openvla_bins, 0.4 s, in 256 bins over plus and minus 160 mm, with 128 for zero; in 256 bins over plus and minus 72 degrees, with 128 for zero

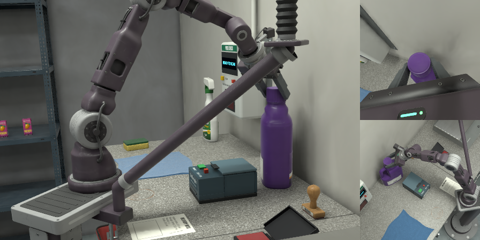R 283 -79 1175, 52 58 63, 71 11 -70, 57. Camera 450, -5 -98 -21

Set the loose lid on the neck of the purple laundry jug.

128 128 129 129 156 134 109
